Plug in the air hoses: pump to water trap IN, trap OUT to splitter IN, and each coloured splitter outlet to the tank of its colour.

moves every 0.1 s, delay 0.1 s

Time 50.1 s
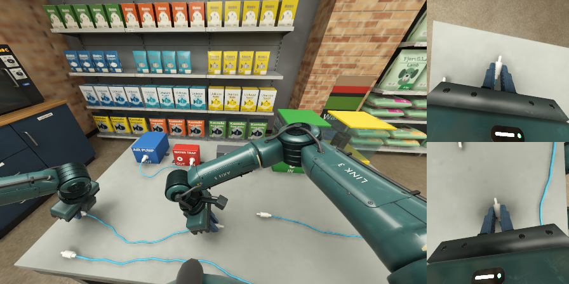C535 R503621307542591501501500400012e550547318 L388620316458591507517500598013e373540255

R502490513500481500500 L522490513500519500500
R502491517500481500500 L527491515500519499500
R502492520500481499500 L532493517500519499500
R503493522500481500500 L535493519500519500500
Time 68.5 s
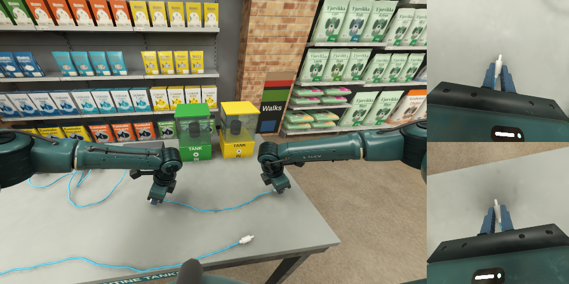C535 R565620342541591511526500403013e602537304 L446618328458591502506500600013e409538294

R469491509500480500500 L497491511500518500500
R464492511500480500500 L496492514500519500500
R460493512500481500500e475494514 L496493515500519500500
R457494513500481500500e470494515 L496494516500519500500
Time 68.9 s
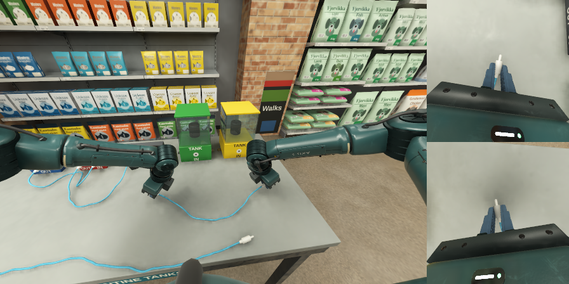C535 R550616346537590522552500414013e594535309 L445615334460591513532500595013e407536293

R454495514500481500500 L496495518500518500500
R452496515500480501500 L495496519500518500500
R450496516500480501500 L495496520500519500500
R449497517500480500500 L495496521500519500500
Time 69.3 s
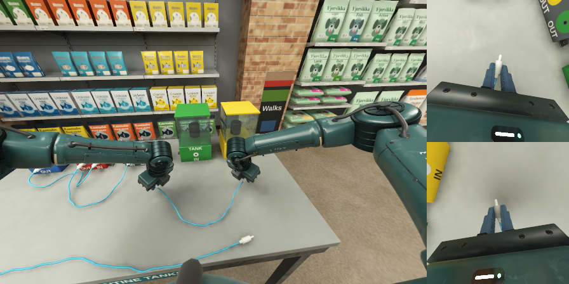C535 R530614352529591531574500432013e580534314 L443613341465591523556500583013e404534291

R448498517500481500500 L495497522501519500500e496496497
R448498518501481501500 L495498522501519500500
R450498518501481501500 L495499521500518500500
R452499518500480500500 L495499521500518500500
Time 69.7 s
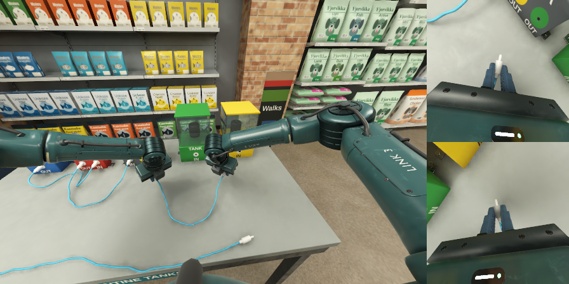C535 R509613359519591538589500455013e565536318 L441612350473591532576500565013e402533289

R454500518500480500500 L495500521500519500500
R458500518500480501500 L495500520500519500500
R461501517501480501500 L496501520500519500500
R466501517501481500500 L496502519500519500500
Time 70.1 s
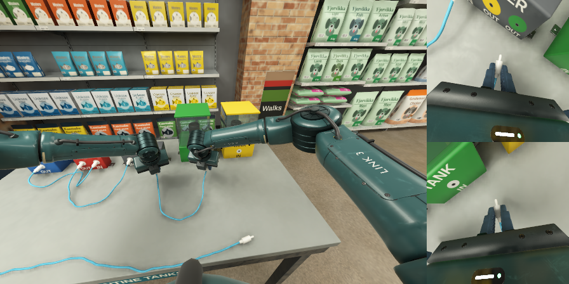C535 R491614366507591541598500482013e553539318 L439612359482591538591500542013e400535288

R470502516500481500500 L496502518500518500500e498502499
R478502514500482500500 L497501515500517500500
R484502512501485501500 L498501513500515500500
R490501509501490501500 L499502510500510500500
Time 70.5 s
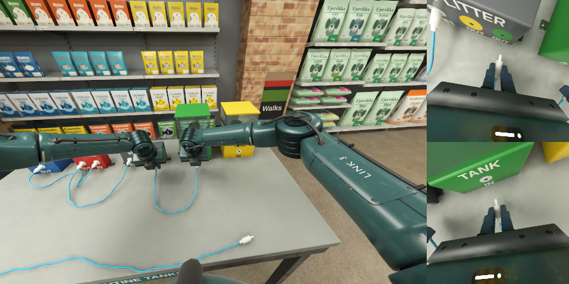C535 R481615372497590542600500507013e547543318 L437613366492591541598500519013e399536288

R493501507500494500500 L499502508500506500500
R497501505500497500500 L500502505
R499501503
L500500501
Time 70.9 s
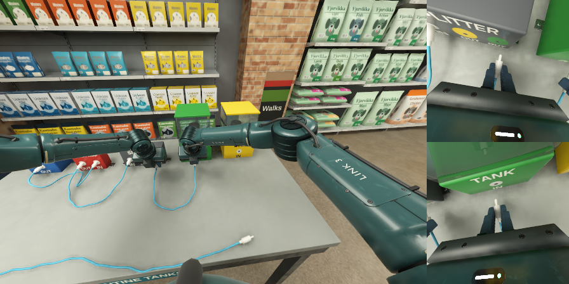C535 R479615374494590542599500513013e546544317 L437614368495591542599500513013e400538288

hold
hold
hold
R504498506499500500500 L494499504
R506497513 L489497508501500501500
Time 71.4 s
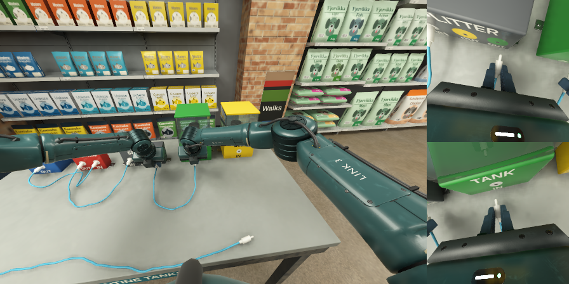C535 R480615375494591542599500513013e546544318 L436614369495591542599500513013e400538288

R504498517 L490498511
R500500516 L495499511
R498500515 L498500513
R499499515501499499500 L498499514
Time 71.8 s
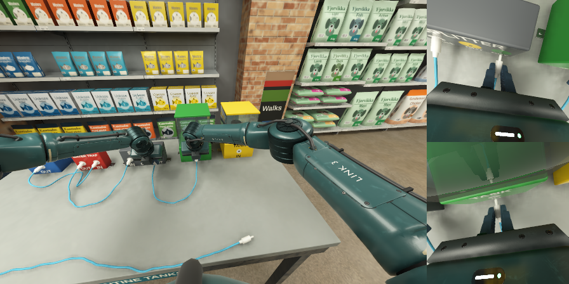C535 R481615382494591541599500513013e543546317 L433613373494590542599500513013e401539289

R500499510 L498499509
R501500507501500500500 L499499506
L499499506502500500500
hold
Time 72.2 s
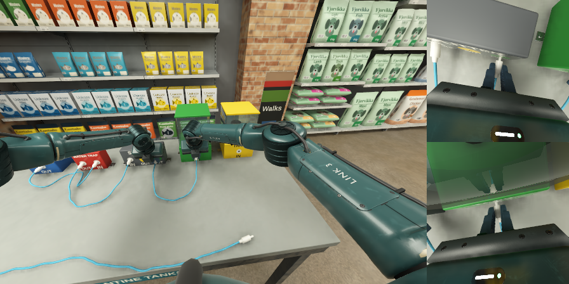C534 R480615384495591541599500514013e541547317 L433613375494591541599500513013e402540291

hold
R501500505 L499499504
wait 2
R501501506 L498498509502500500500
R501501508 L497497514503500500500
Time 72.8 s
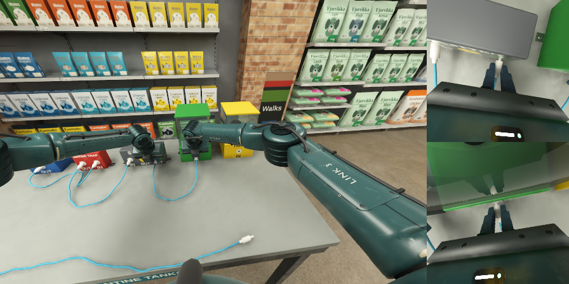C534 R480615384495591541599500514013e540547317 L433613376494591541599500513013e403540291

R501502509 L497496516504500500500
R501502509 L497496517505500500500
R501502509 L497496517
hold
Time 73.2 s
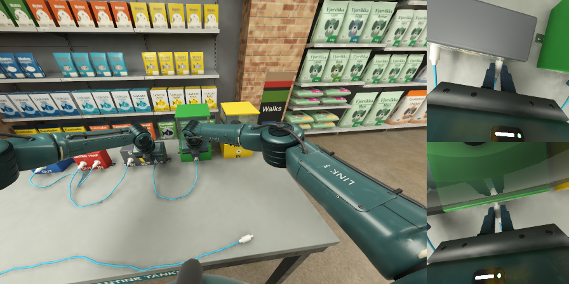C534 R480615385495591540599500514013e540547317 L433613377495591541599500513013e403541292

L497496514505500501500
hold
hold
R501501506 L498497509503500500500
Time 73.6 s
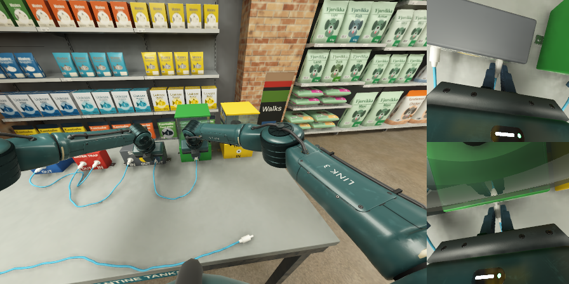C534 R480615385495591540599500514013e540548317 L433614378494591542599500513013e404541292

R501500503500500500500 L499499506501500500500e502495501
R501500502 L500499504e502496502
R501500501500500500510 L500500504501500501500
R501500501500500500509
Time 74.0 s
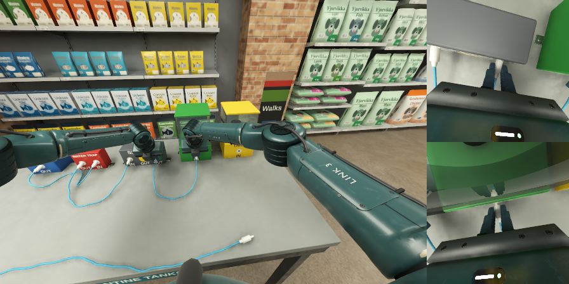C534 R480614384495591540599500514019e541547317 L433613377494591541599500513013e404540291

L500500504
hold
R500501500
R500502494497500499500
R501503488494500499500
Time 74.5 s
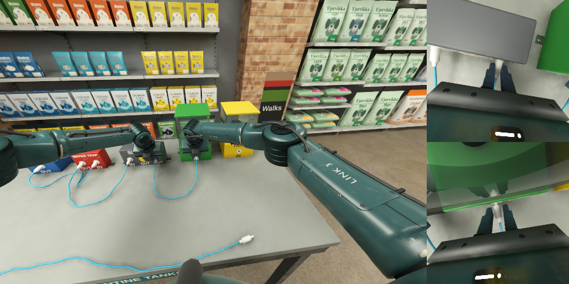C534 R480614384495592540599500514022e541547317 L433613377494591541599501513013e404540291

R502503484493500499500
R503503485493501499500
R501502491
R500501497498500500500
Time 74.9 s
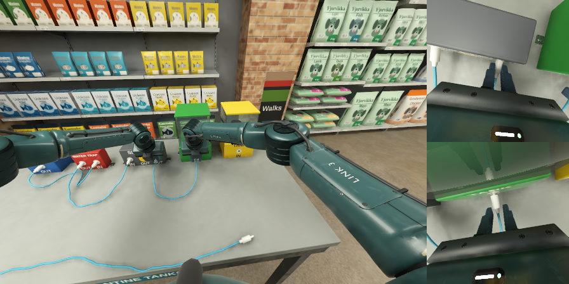C534 R481615377496595531599500513022e542546317 L433613377494591541599501513013e404540291

hold
R500501500500500500478
hold
hold
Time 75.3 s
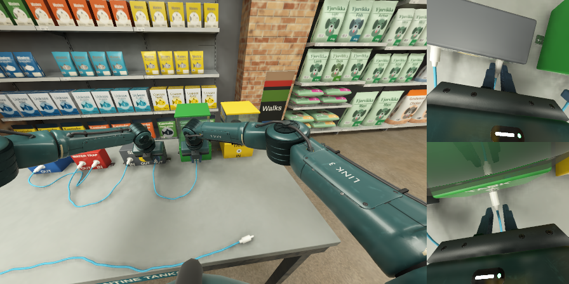C534 R481615377496595530599500513018e542546317 L433613377494591541599501513013e404540291

hold
hold
hold
R500500502
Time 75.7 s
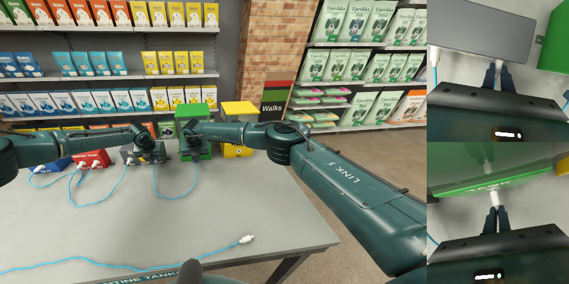C534 R481615377496595530599500514006e542546317 L433613377494591541599501513013e404540291

R501500507501500500500
R502499512502500500500 L500501504
R502498517503501500500
R503498521505501501500 L499502504
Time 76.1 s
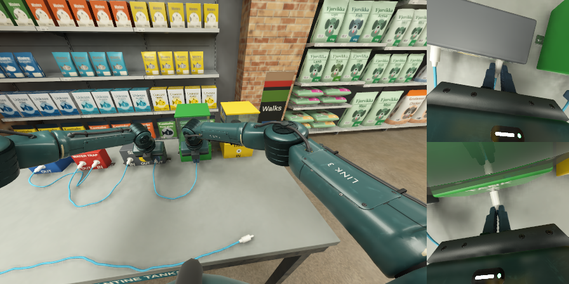C534 R481615378497596529599499514006e541547317 L433613377494591541599501513013e404540292

R503498523 L499502505
R504498524506501501500
R504497522
L499503505501500500500
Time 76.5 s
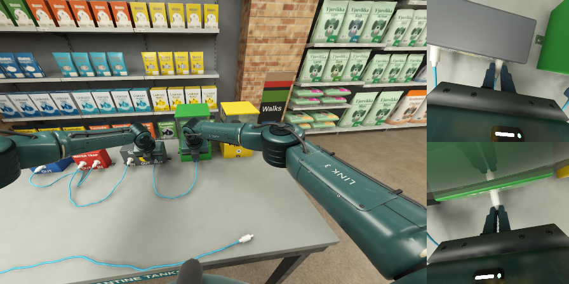C534 R481615379496595530599500514006e540547317 L433613378494591541599501513013e404540293

hold
hold
R503498512504501500500 L500502502
R501499504502501500500 L500501499
R501500500501500500500 L500500498
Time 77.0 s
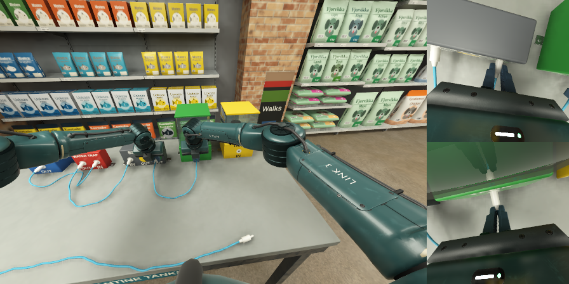C534 R481615378496595530599500514006e541547317 L433613377494591542599501514013e404540291

R500500498500500500500 L501500498
R500500497 L501500498
hold
hold
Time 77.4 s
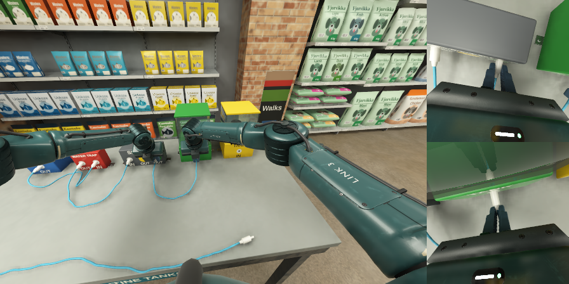C535 R481615377496595530599500514006e542546316 L433613376494590542599501514013e403539290

R500499499500500500500 L500499499
L500499499500500500500
hold
hold
R500499499 L500499499
hold
hold
hold
R500500500
L500499500
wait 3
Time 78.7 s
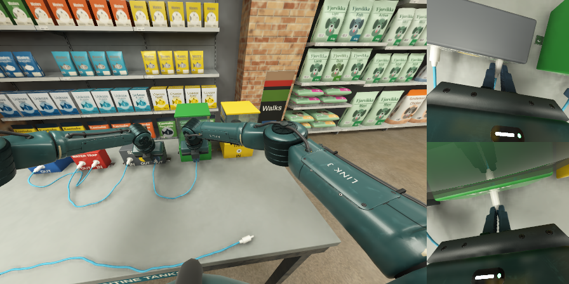C535 R481615378496595530599500514006e541547316 L433613376494591542599501514013e403539291

R500500500500500500521 L500500500500500500514
hold
hold
hold
hold
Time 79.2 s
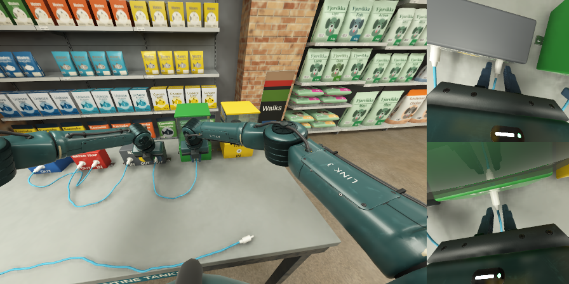C535 R481615378496595530599500514027e541547316 L433613377494591542599501514027e403539291

hold
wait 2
R502494492499500500500 L499492489
R503488485499501500500 L497484478499499500500
R505484480500505500500 L489478468499493499500
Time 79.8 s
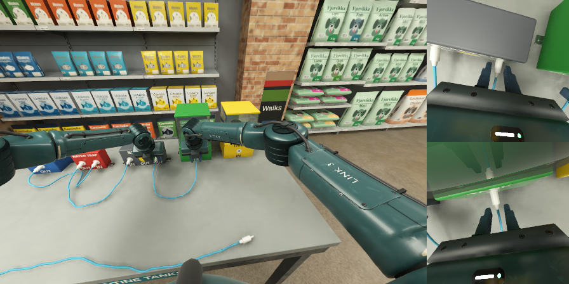C535 R481614376496595530599500514027e544544317 L433611373494591542599501514027e400537288

R507485477501509499500 L481479463500486499500
R509486475501512499500 L473481459500483500500e472480472
R510488473501513499500 L469484457500483500500
R513489470501513499500 L466487457499484500500
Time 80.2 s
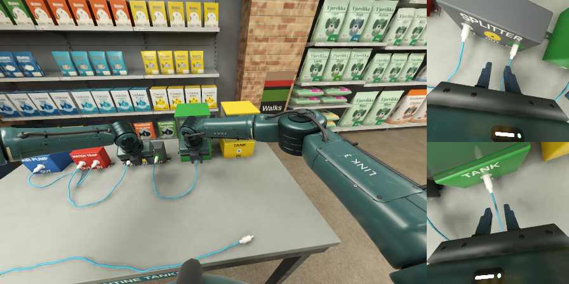C535 R484607366501595531600499500027e551538318 L425602358486590540595500531027e388529277

R513490468501513499500 L464490458499485500500
R514492467501513499500 L463491458499486500500
R515494467500513499511 L462493459500487500511
R515494467500512499500 L461495460500487500500e478503459
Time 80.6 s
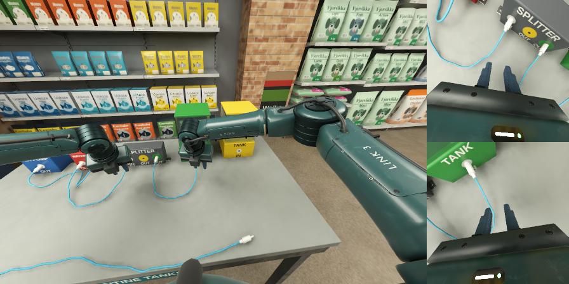C535 R490603353508594533598498482028e557532318 L410598340479591537586500550027e377529261

R516495466500512499500 L460496460499487500500e480505457
R516496466501512499500 L460496461499488500500e482509455
R516497466501512499500 L459497461499489500500
R516499466501512499500 L459498462500489501500
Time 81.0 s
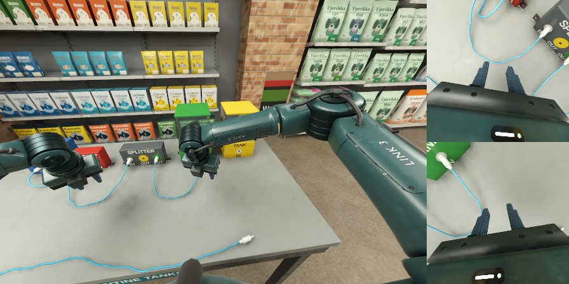C535 R496601339514594532594498465038e561529317 L394596324473591532576500565038e369533241

R517499466500512499500 L459499462500488500500
R517500466500512499500 L459499463500488500500
R517500467501512499500 L458500464499488500500
R517502467501512499500 L457502464499489501500
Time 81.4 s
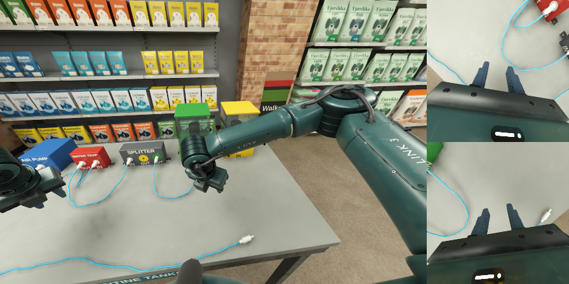C535 R503601325520593530586498450038e563527316 L377596308468591527564500577038e367542221

R518503467501512499500 L457502464500488501500
R517504467501513499500 L457503464500488501500
R517504468501513499500 L457503465500488500500e509523467
R516505471500513499500 L457505466500487500500
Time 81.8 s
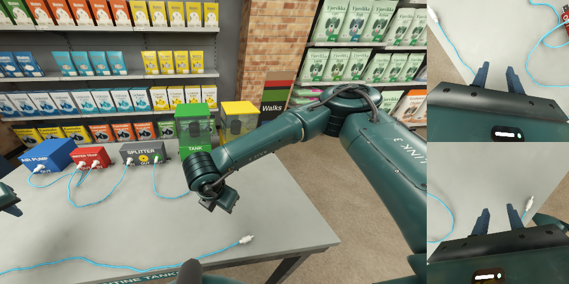C534 R510602311526592528576498435038e564528317 L359597293463591522551500586038e370551206

R515506473500513499500 L457506467500487500500
R514507476501513499500 L455508467499486501500
R513507478501513499500e494502500 L455508468500485501500
R511508482501513499500e496503501 L455510469500484501500
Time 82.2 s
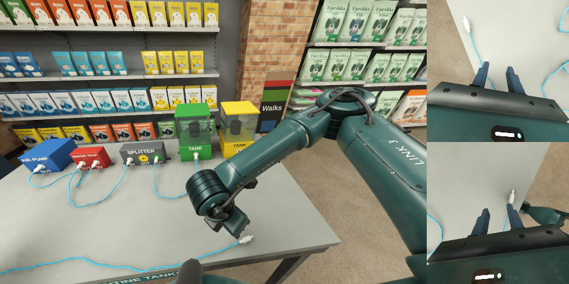C535 R517605300532592524563498422038e563529317 L341600279460591514533500594038e373556197

R509509485501513499500 L456512472500483500500
R508510489501512499500 L460515478500482500500e499501503
R506510492501512499500 L465516484500481501500e496498509
R504510496501511499500 L474515492500483501500e494496514
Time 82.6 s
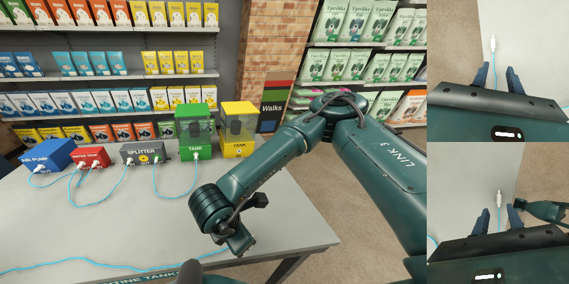C535 R520609294537591519548499412038e562532317 L323605268458591504508500600038e373557197

R502509499501510499500 L484514498500486501500
R501507501500508500500 L492511503500489501500
R500504502500505500500 L496508504500493501500
R500502502 L499504503500496500500
